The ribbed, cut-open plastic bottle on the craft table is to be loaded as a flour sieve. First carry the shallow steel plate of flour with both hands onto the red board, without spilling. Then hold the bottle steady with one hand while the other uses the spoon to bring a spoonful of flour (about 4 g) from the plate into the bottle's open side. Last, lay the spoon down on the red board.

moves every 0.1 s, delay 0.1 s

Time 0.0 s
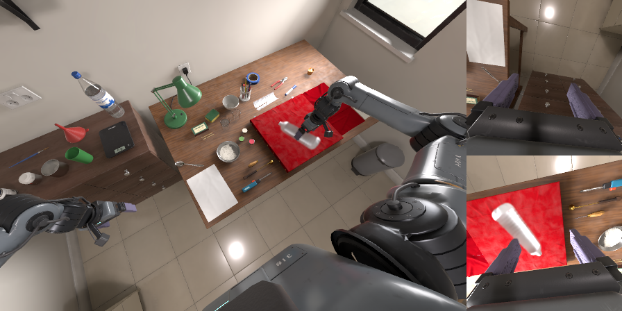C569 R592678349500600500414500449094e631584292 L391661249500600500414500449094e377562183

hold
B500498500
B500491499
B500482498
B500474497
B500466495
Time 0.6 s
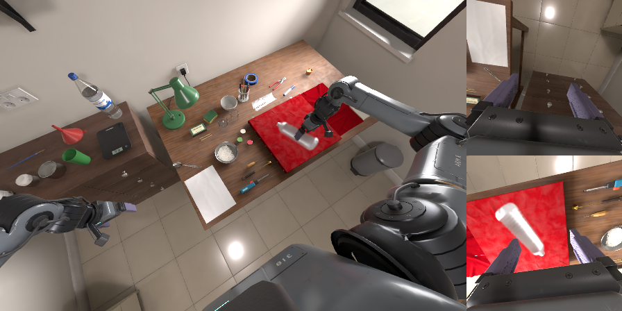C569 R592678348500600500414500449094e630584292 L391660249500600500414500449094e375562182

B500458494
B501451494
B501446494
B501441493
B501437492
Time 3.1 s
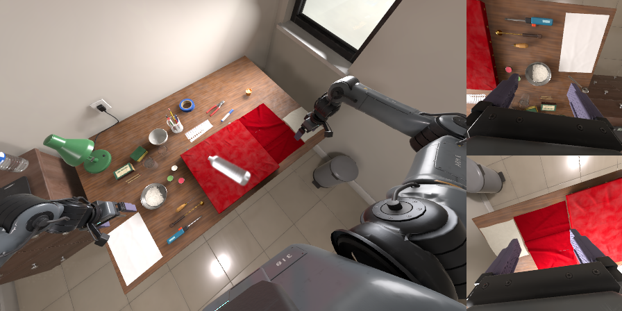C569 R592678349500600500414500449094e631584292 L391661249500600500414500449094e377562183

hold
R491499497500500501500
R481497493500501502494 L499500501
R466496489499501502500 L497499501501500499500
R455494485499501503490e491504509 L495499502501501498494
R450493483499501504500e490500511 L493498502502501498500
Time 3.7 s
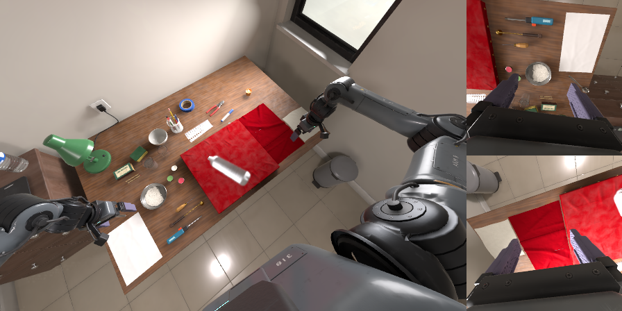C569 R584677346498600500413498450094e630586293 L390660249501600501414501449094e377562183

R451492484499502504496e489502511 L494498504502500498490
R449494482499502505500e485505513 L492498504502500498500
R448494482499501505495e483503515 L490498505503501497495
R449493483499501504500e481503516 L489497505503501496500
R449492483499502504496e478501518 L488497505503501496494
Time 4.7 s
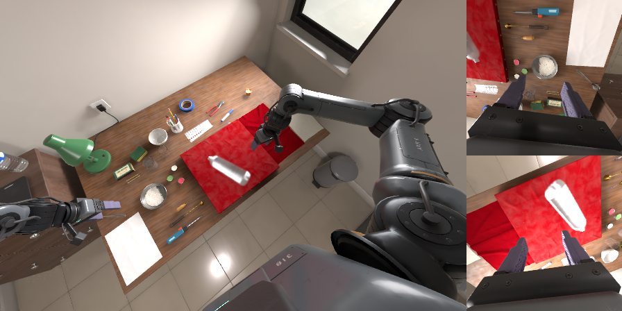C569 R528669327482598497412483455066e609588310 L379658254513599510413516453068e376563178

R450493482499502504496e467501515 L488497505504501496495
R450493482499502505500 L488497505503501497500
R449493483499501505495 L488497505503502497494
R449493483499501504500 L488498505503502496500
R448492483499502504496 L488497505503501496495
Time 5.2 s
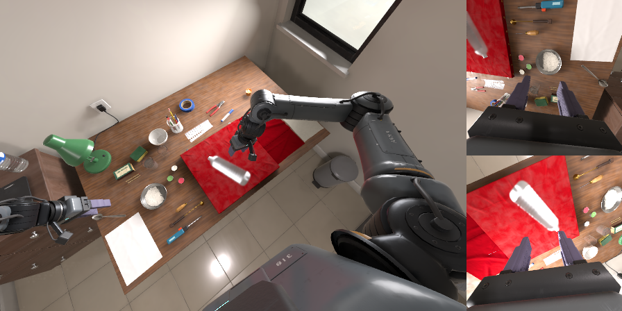C569 R497665316474596496413474458053e585592318 L372656257521596517413526457052e376563179

R449492483499502505500 L488497506504501496500
R450493483499501505496 L489497506504501496495
R450493482499501504500e459503501 L489497505504501496500
R448492483500502504495e457501499 L488496506504501496494
R448492483500502505500e458502496 L487497505503501496500
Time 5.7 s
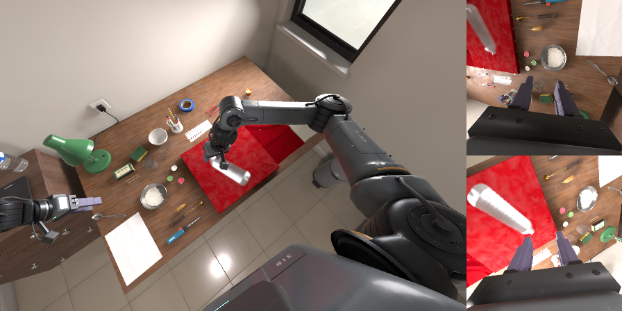C569 R472661308467594495414467461045e567595319 L366655260528593522415535461042e376563181

R450493482499501505496e459501494 L488497505503501496495
R450493483499501504500 L488497505503501496500
R449492483499502504496 L488497505503501497496
R449492483499502505500 L489498505503501497500
R450492483499501505495 L490498504503501497496
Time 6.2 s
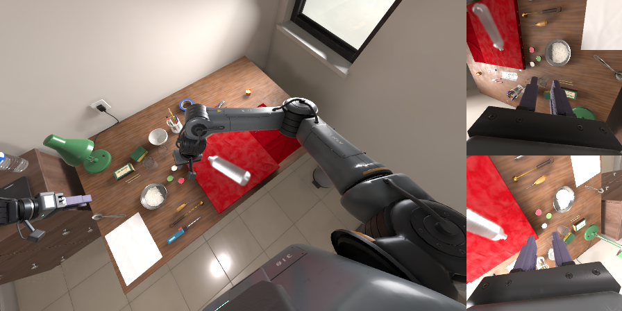C569 R444657298459591495415460465032e544595315 L359653263535590527417543465027e377564186

R450493483500501504500 L491498504502501497500
R449492483500502504496 L492497503502501498500
R450492483499502505500e462492480 L494498503502500498500
R453493484499502505500e464491479 L496499502
R464495488e472493481 L497499501501500499500
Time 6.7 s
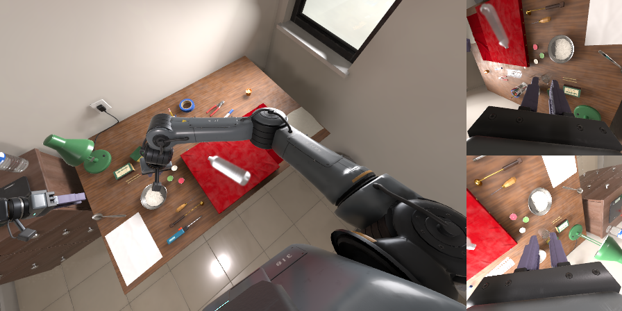C569 R416653289452588495418453468023e522593305 L355652265540586530419549468023e378565192

R476496492500500502500e482494487 L498499501501501500497
R488498496
L501500501500500500500
L501500500500500500497
hold
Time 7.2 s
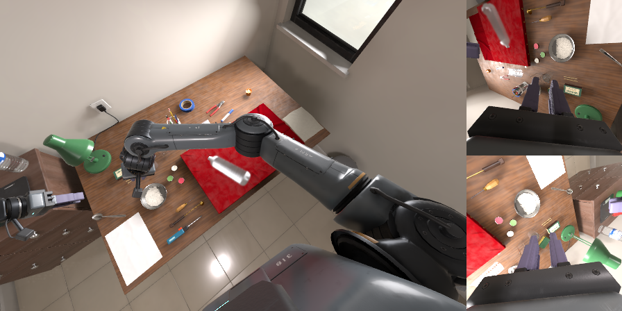C569 R404651285449586495419450469023e512590299 L354651265541586531419550469020e378565193

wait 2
R500501500 L499501500
R500504500e501505501 L499504500e500503501
R500508500e501509501 L500508500e500507501
R501512500e501512501 L501512499e500511500
R500515500e501515500 L501515499e500515500
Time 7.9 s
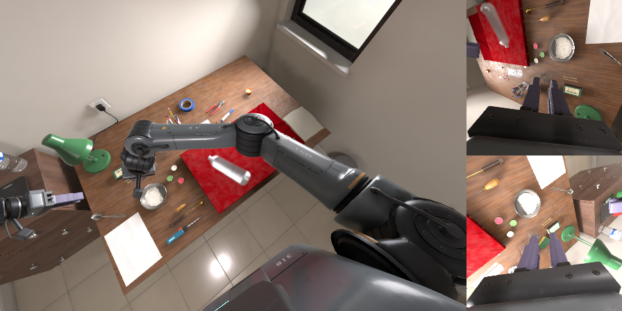C569 R404651285449586495419450468023e513591299 L354651265541586531419550469020e378564193

R500519500e501519500 L500519499e500518501
R500522500e501521500 L500522500e500520501
R500523500e501522500 L500523501e500522501
R500523500e501522500 L500523500e500522501
R500520500e501520501 L500521500e500521500
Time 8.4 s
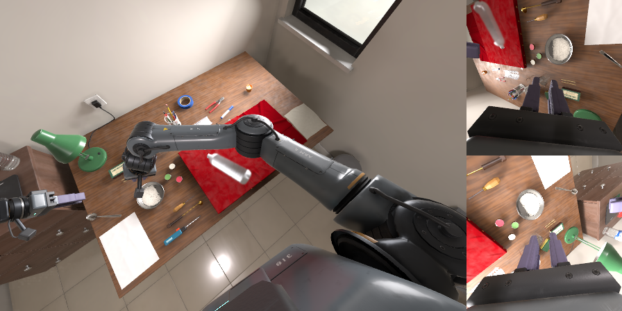C569 R404653285449586495419450469023e513592299 L354653265541586531419550469020e378565194

R500519500e501520501 L500520500e500520500
R500519501e500520501 L500519500e500520500
R500520500e500521500 L500520500e500520500
R500521500e500521500 L500521500e500521500
R500522500e500521500 L500522500e500521500
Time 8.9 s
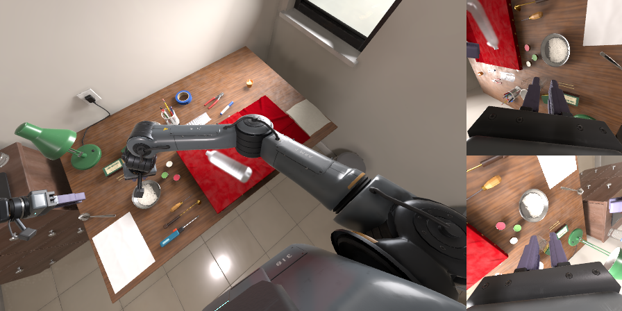C569 R404653285449586495419450469023e513592299 L354653265541586531419550469020e378565194

R500520500e500520501 L500520500e500520500
R500520500e501521501 L500520500e500521500
R500522500e501522500 L500522500e500522500
R500521500e500521500 L500521499e500521500
R500519500e500520500 L500519500e500520500
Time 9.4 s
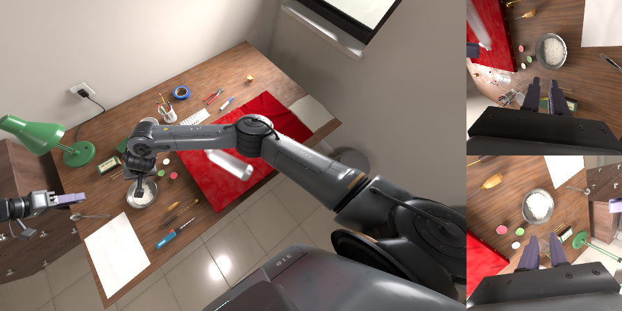C569 R404653285449586495419450468023e513592299 L354653265541586531419550469020e378566194

R499520500e500520500 L500520500e500520500
R500521500e501520500 L500520500e500520501
R500518500e501518501 L500518500e500518500
R500518500e500519501 L500519500e500519500
R500520500e501521500 L500521500e500520500
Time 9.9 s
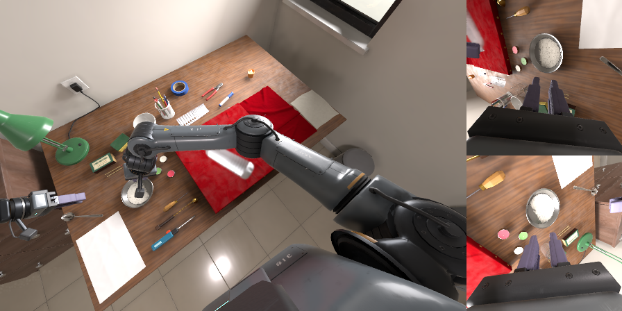C569 R404653285449586495419450469023e513592299 L354653265541586531419550469020e378566194

R500520500e501520500 L500520500e500519500
R500520500e500519501 L500519500e500519500
R500521500e500521501 L500521500e500521500
R500521500e501523500 L500522500e500522500
R500521500e501522500 L501521500e500522500
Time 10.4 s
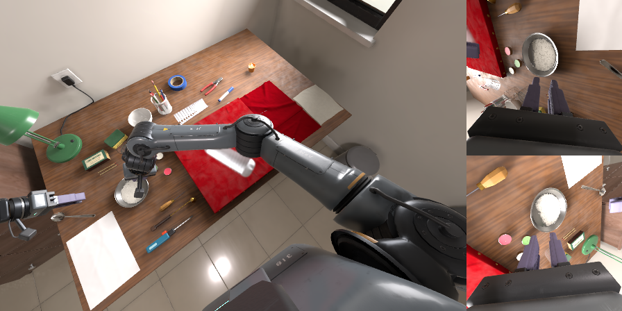C569 R404653285449586495419450468023e513591299 L354653265541586531419550469020e378565193

R500520500e500520500 L500520500e500521500
R500520500e500520500 L499520500e500520500
R500520500e500520501 L500520500e500520501
R500520500e500520501 L501519500e500520500
R500517500e500519501 L500518500e500519499
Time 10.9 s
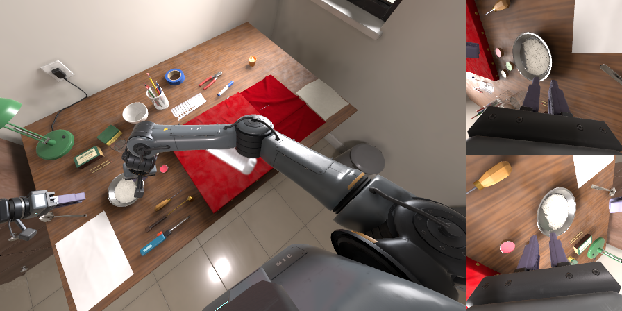C569 R404653285449586495419450469023e513592299 L354653265541586531419550469020e378566194

R500514500e500517501 L500514500e500517499
R499510500e500512501 L500509500e500512500
R500506500e500507500 L500506500
R500503500e501503500
hold
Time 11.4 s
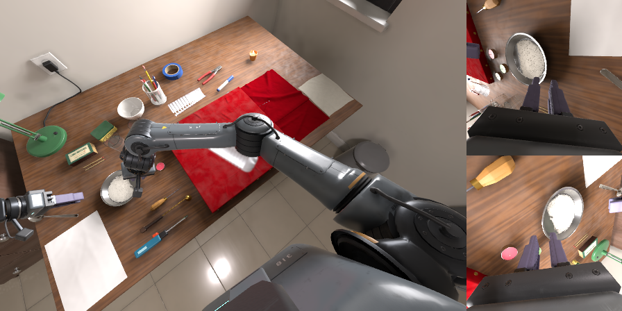C569 R404651285449586495419450468023e513591299 L354651265541586531419550469020e378565193

hold
hold
R497505500 L502505502
R494511499 L505511504
R489519498 L509519507
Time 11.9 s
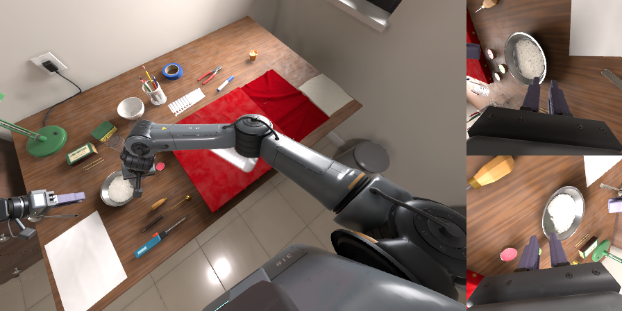C569 R403653285449586495419450469023e512591299 L355653266541586531419550469020e378565193

R485525498 L511525509
R486524499 L511524508
R488519500 L509519507
R491515500 L507515506
R493512499 L506513505
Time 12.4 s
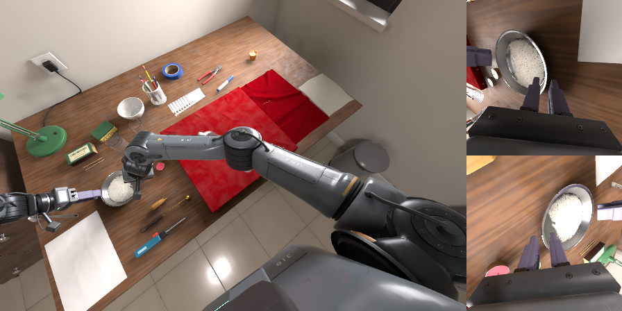C569 R396664284449586495419450469023e506593290 L360664270541586531419550469020e379571196

R495509499 L504509503
R496506500 L502506502
hold
hold
R500500500500501500477 L501500500500500499480
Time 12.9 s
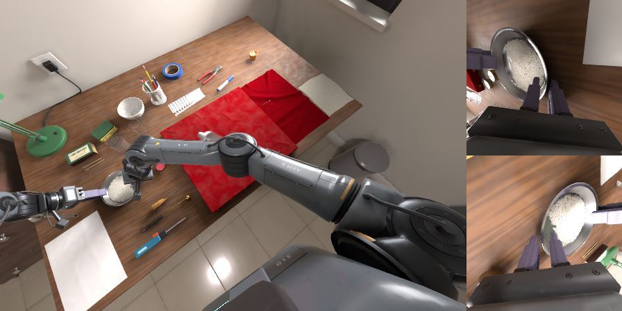C569 R394668284449586495419450468023e503594286 L361668271541586531419550469020e379574197

hold
hold
hold
hold
hold
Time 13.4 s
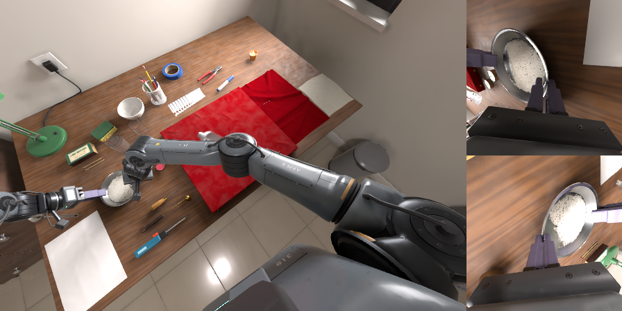C569 R394668284449586495419450469004e503594286 L361668271541586531419550469005e379574197

L502500501500500500500
R499500501500500500500
R499500500
hold
hold
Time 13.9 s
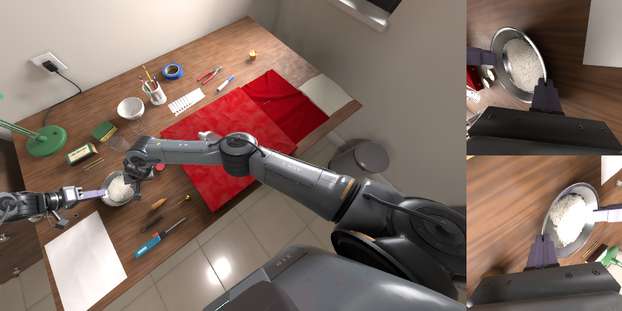C569 R394668284449586495419450468004e503594287 L361668271541586531420550468003e379574197

R499496500 L501497500
R500491501 L502492501
R502481504 L504481504
R505472508e506487515 L507472508
R511469516e512486521 L514470515
R518474523e517490524 L520474523
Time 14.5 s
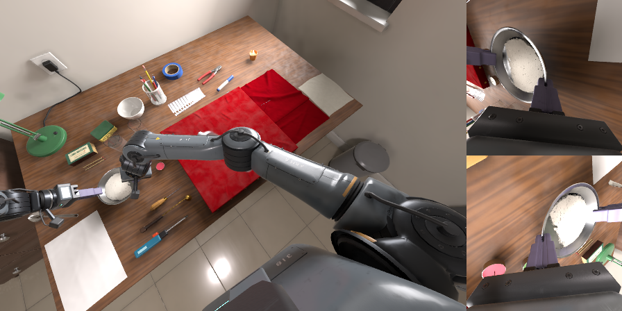C569 R396660286449586495419450469004e505592291 L363660273541586531420550468003e379570196

R526484530e524496527 L528484530e503491513
R531493536e529500527 L534493535
R533496537e531500525 L536496537
R534496537 L536496536
R534495536 L536495536
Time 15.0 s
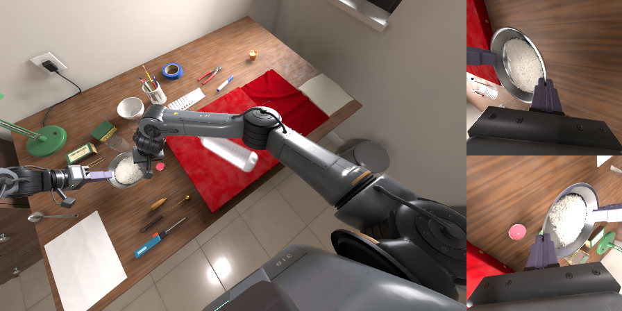C569 R410652302449586495420450468004e519590305 L377652289541586531420550467003e380567202

R534495536 L537495535
R535493535 L538493534500501500500
R536491534e532493517 L538491533
R536489533500500500500 L538490533
R536488533 L538488532
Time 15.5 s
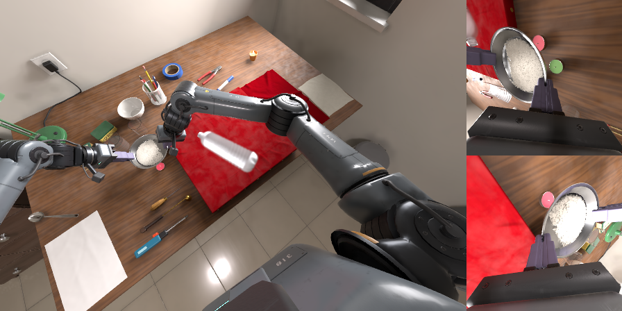C569 R429649320449586495420450468004e538589315 L396649308541586531420550467003e385569215

R536486532 L539487531e516494526
R536485531 L539486530e517492527
R537484530 L539485529
R537485529 L540485529500501500500
R538486529500500499500 L541486528
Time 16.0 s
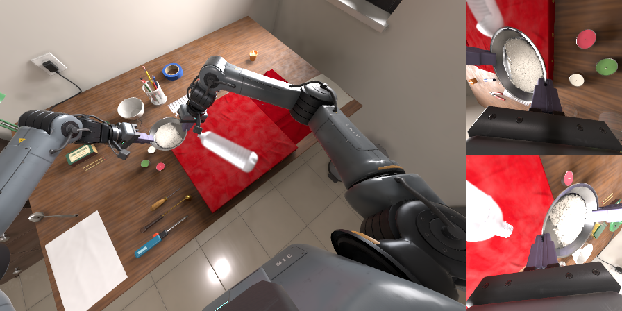C569 R450642337448585494420450468004e556586321 L417642324541586531420550467003e394566229

R539487529 L542488528
R540489528 L542490528
R541492527e529490502 L543493527e530495527
R542497527 L544497526e533496526
R542501526 L544501526
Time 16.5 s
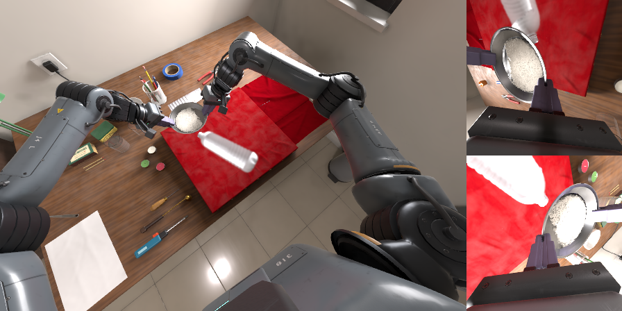C569 R472636352449586494420450468004e572581323 L439636339541586531420550467003e407564243

R541504525 L544505525
R540507524 L542508523
R538512522 L540512521
R534516519 L537516518
R524519513 L527519512
